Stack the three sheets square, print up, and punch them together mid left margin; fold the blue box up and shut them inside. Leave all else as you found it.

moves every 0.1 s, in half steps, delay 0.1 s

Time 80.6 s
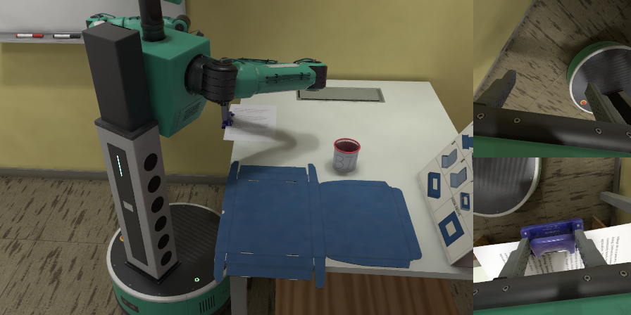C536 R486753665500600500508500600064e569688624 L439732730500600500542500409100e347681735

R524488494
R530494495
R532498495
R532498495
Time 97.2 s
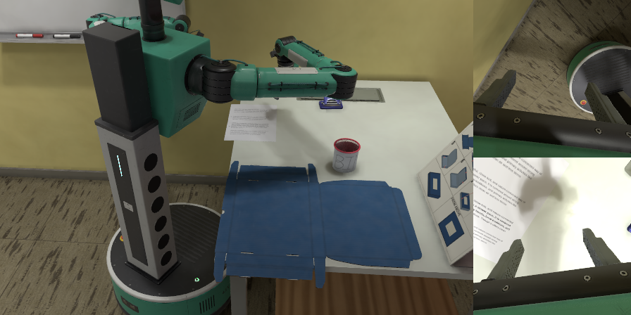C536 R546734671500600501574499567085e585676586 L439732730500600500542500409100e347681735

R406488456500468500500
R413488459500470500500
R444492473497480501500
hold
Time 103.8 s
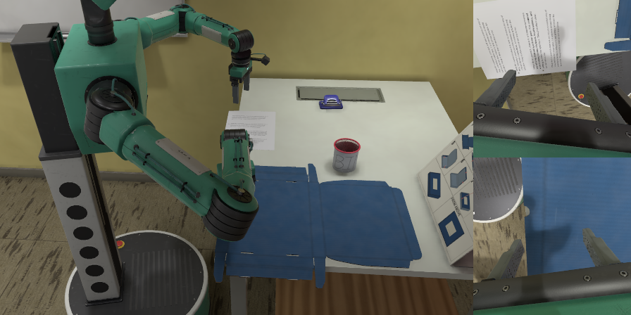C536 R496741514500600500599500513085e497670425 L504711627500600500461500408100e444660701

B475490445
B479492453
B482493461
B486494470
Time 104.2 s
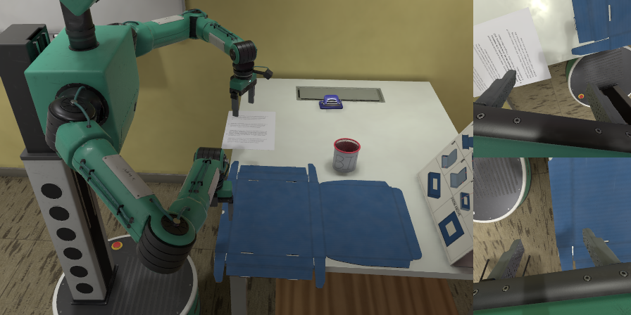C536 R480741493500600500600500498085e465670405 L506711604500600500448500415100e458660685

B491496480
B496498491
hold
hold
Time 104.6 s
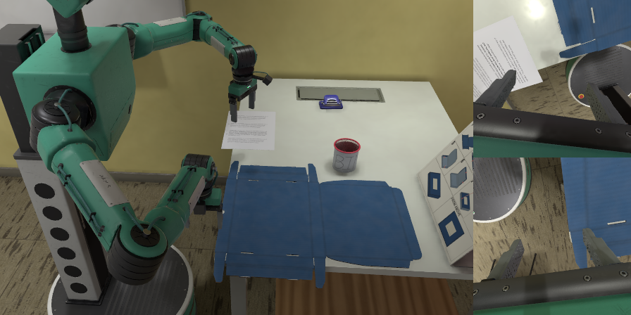C536 R474741487500600500600500493085e452670398 L505711597500600500443500418100e463660679

hold
hold
hold
hold
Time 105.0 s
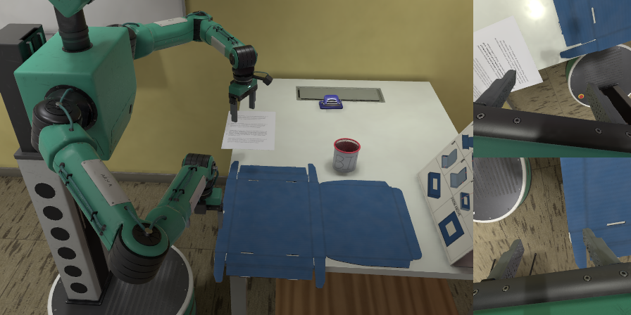C536 R475741487500600500600500493085e452670398 L505711597500600500443500418100e463660679

hold
R538498481500500500460 L517518462500520500500
R578498460500500500460 L538538427500540500500
R600500449500500500465 L548548407500548500500
R598500449 L548546407500548500500
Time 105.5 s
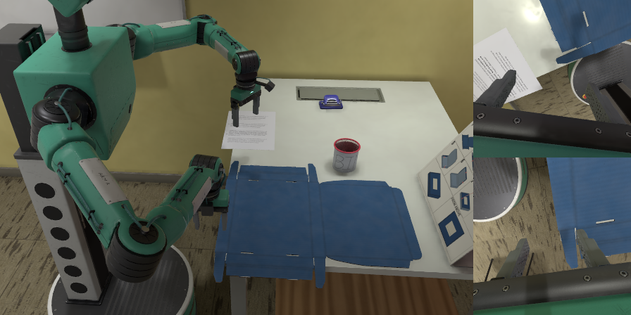C536 R482741484500600500600500493058e452669397 L509715590500600500433500426100e470663673

R595498452 L545544408499548497500
R595498452e514486508 L544544410499548497500e561520412
R596498452 L546546411498548499500
R596498452499502497500 L549546410498548499500
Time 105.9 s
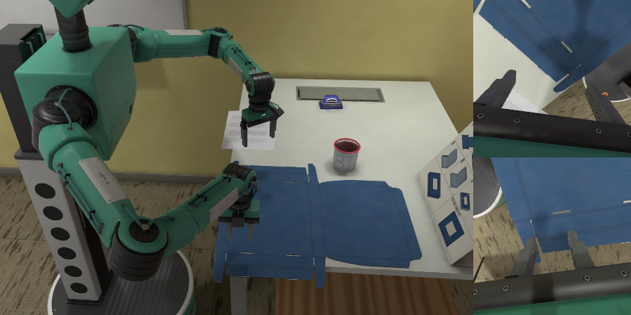C536 R503742474499600500600501493044e453666398 L520725571500600500411500454100e483669655

R596498454 L549546410499548497500
R596496454 L547546409499548497500
R594498453 L546546411498548499500
R594498453e538498534 L543542418498544499500
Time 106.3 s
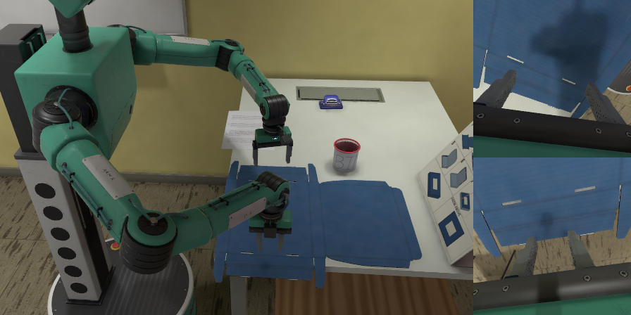C536 R524742464500600500600500492044e458665401 L530736552499600500401500487100e493673636

R596498454e542498540 L527526448499528497500
R596498454e547504549 L509508482
R595496456e549506556
R588496457498502499500
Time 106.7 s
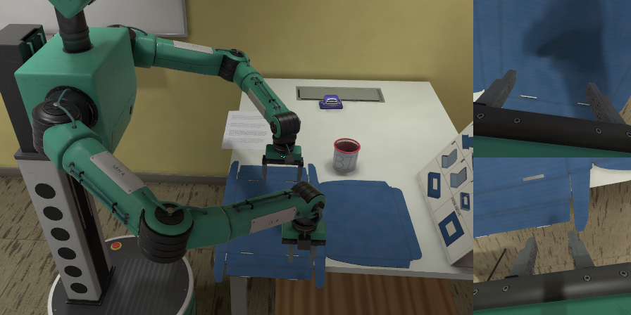C536 R545742454500600501600500492044e465665409 L537742540500600500400500508100e496676622

R555498475 L497500501500500500500
R519498490
hold
hold
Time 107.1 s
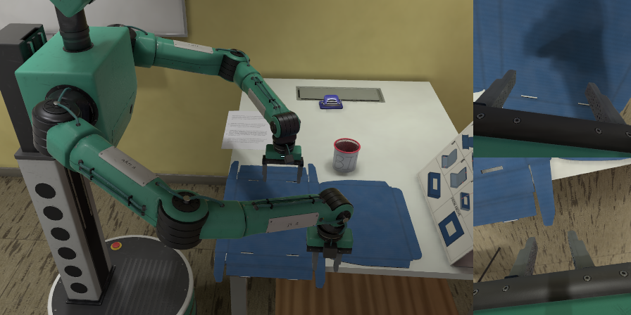C536 R558742448499600500600501492044e471666417 L537742540500600500400500509100e496676622

R497498503
hold
R499500504 L499498502
hold
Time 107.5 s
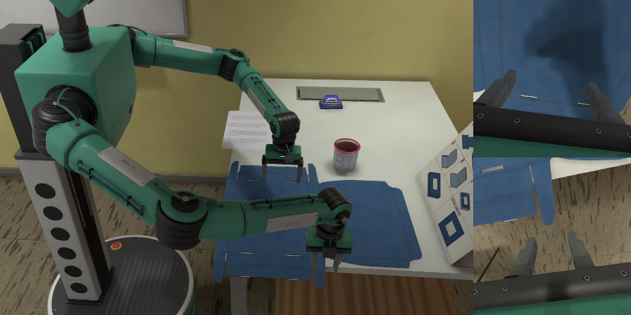C536 R558742448500600500600500492044e471666416 L537742540500600500400500508100e496676622

hold
hold
R496530505 L502520501
R493560508 L506544502
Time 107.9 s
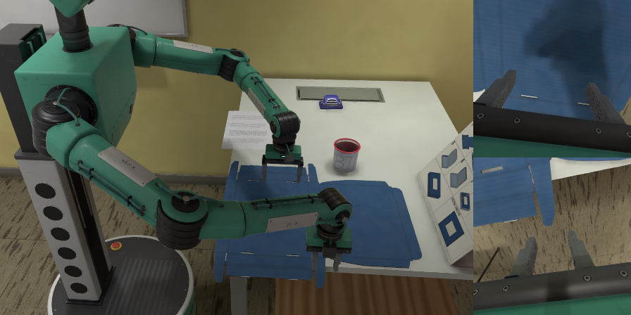C536 R558742448500600500600500492044e471666417 L537742540500600500400500508100e496676623

R492578510 L506566502
R494570509 L502568501e494528483
R493552506 L497554501
R495528502 L497530501
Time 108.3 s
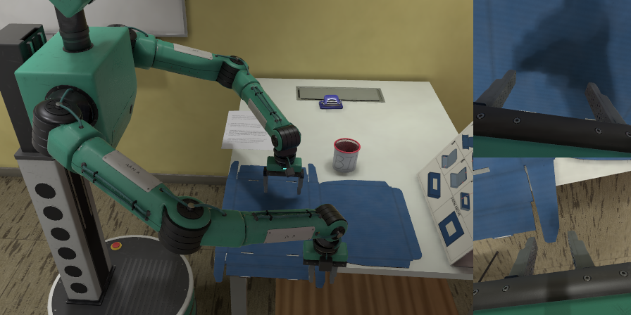C536 R557758450500600500600500492044e472673420 L538756540500600500400500508100e495681620

R498516499 L497520501
R497514501 L497516501
L499510502
R497502501
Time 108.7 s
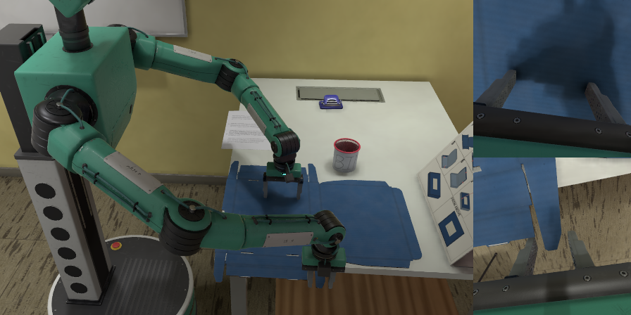C536 R556762450500600500600500492044e472676422 L538760540500600500400500508100e494683619

hold
R499498502500500500496
hold
R497496501500500500496
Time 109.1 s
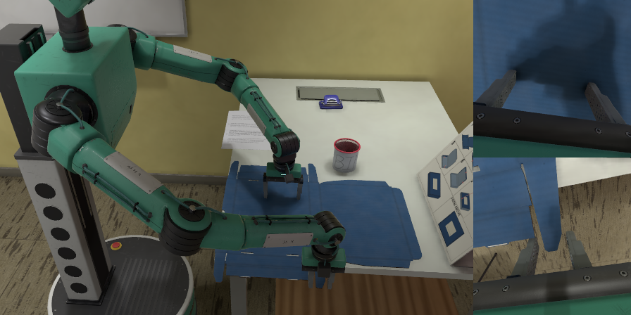C536 R557762450500600500600500492040e472677422 L538760540500600500400500508100e494684619

hold
R497498501500500500496
hold
R499498502500500500496
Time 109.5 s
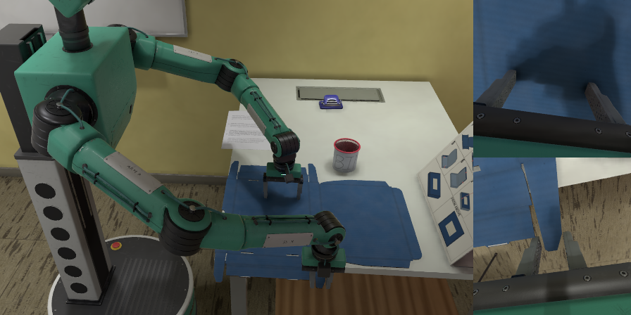C536 R556762450500600500600500492032e472677422 L538760540500600500400500509100e494684619

hold
R497496501500500500496
hold
R497498501498500499496
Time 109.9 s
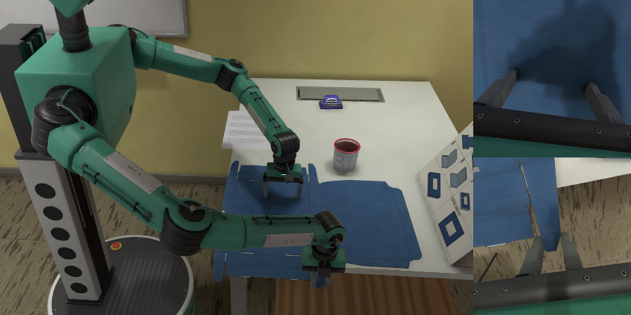C536 R557762450500600500600500491025e472677422 L538760540500600500400500509100e494684619

Re506496507
hold
hold
hold
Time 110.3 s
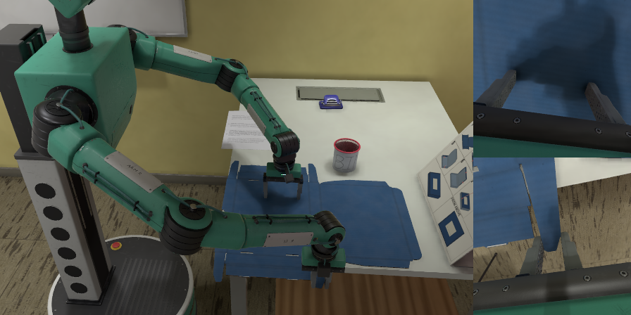C536 R556762450500600500600500491025e472676422 L538760540500600500400500509100e494684619

hold
hold
R498496499
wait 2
L497502501
R496496500 L495506502
R483496506 L483506506
R470496510 L468506511
R462498515 L460506514
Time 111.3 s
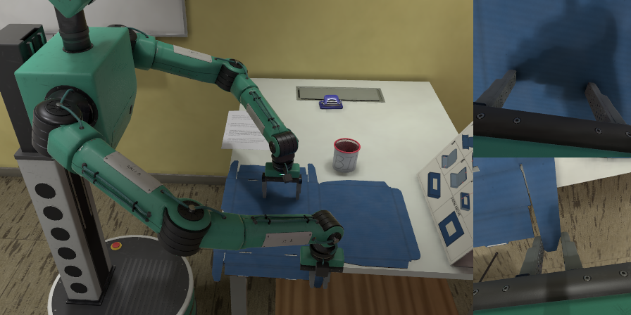C536 R555762450500600499600500491025e472675421 L536760541501600500400501509100e494684620

R461498517502498501500 L459506516
R461498517 L457506515
R464498516 L457506515
R462498515 L458506513e493502519
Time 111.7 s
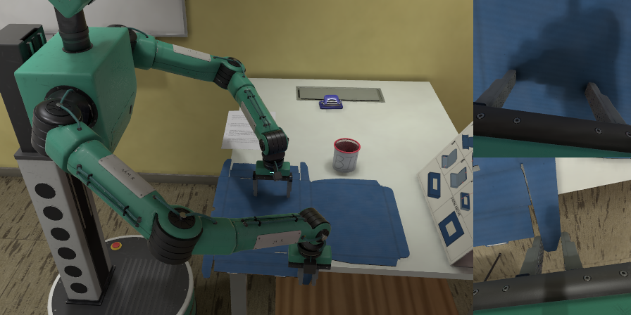C536 R547762453500600500600500491025e467675415 L528760543501600500400501509100e492685625

R462498515500498500500 L460506514
R462498515 L460506514
R465494516497496501500 L463508513
R477476515480498503500e516478509 L475512509
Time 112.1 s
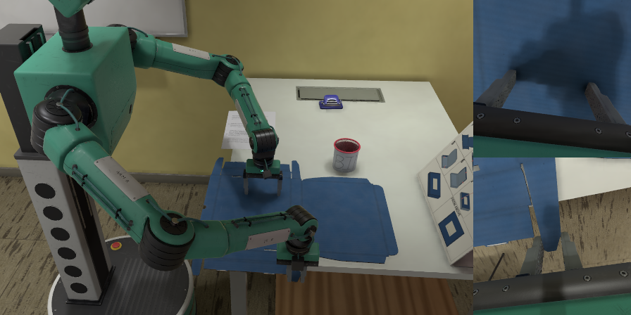C536 R539762455500600499600500491025e464675411 L521760546501600500400501508100e490685630

R490456513459498505500 L488516504
R500446517450498506500
R502446522448498505500
R503446529453498505500
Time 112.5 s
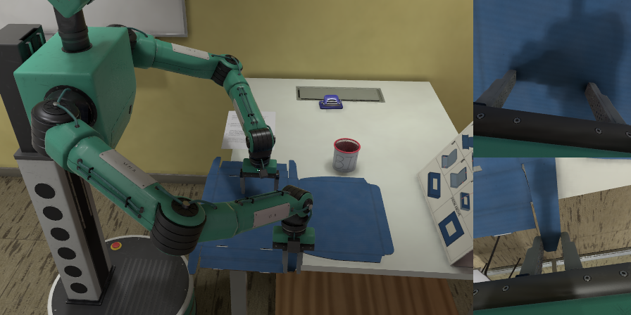C536 R537754457497595470600500491025e470669415 L519760547501600500400501508100e490685632

R503446536457498505500
R505450543468498505500
R505458543480498503515
R502474529490498503500
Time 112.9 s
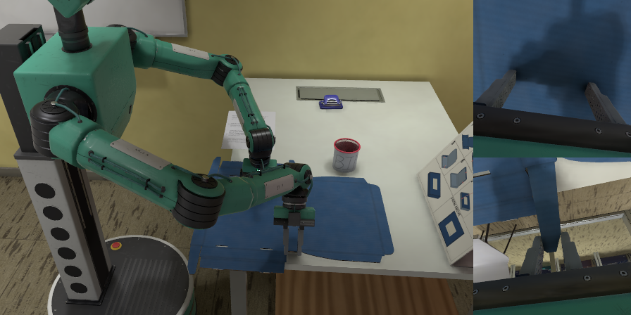C536 R538743463495582443600500491025e480665429 L519760547501600500400501508100e490685632

R500490511497498501500
hold
R501498498
hold
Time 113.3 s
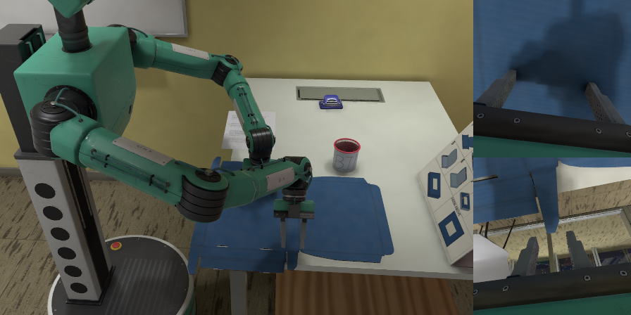C536 R538741466495581441600500492040e482664433 L519760547501600500400501508100e490685632

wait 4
R500500500
hold
R500500500
hold
hold
R498498482524500499460e480488458
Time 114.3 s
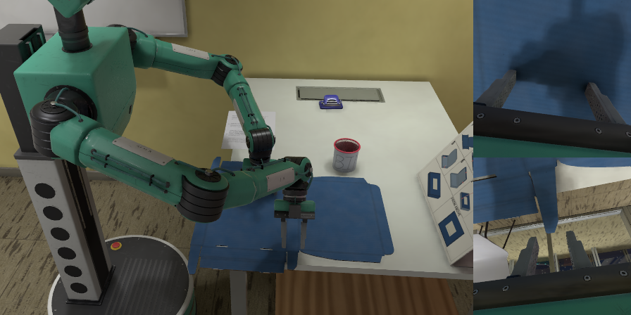C536 R538741466495581442600500492040e482664433 L519760547501600500400501508100e490685632

R496496462547500495500
R495494448559502493500
R493496452561502494500
R495498457561502494500
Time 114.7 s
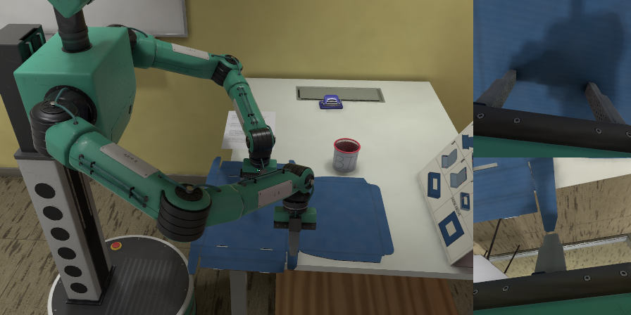C536 R537741458498595470600500491000e473662418 L519760547501600500400501508100e490685632

R496504462561502494500
R496520466559500493500
R496536473559500493500
R496548479559500493500 L497514503
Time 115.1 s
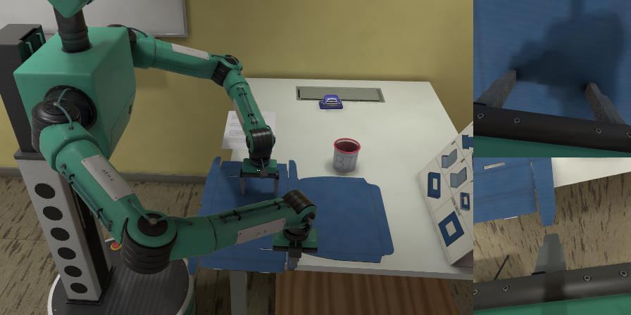C536 R537743451501599513600500491000e457666401 L519760547501600500400501508100e490685632

R499552487558500495500
R500558506552500495500e481556505
R500560528543500494500
R502540538527500496500
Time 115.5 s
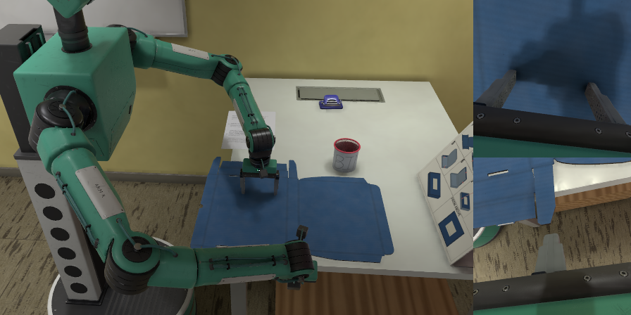C536 R537755450505586550600500491000e448677398 L519760547501600500400501508100e490685632

R503516536513500499500
R503498531
R502494529
R501484524
